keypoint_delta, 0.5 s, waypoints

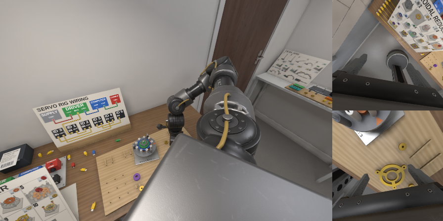R 46 665 439, 0 100 0, 9 0 100, 109. L -588 311 -159, 0 100 0, 50 0 87, 110. Base. Head -60 42. Camera 755, 0 67 74, 100 0 0

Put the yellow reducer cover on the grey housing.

R554534500498500500502500500 L500499500 B500500499 E502500
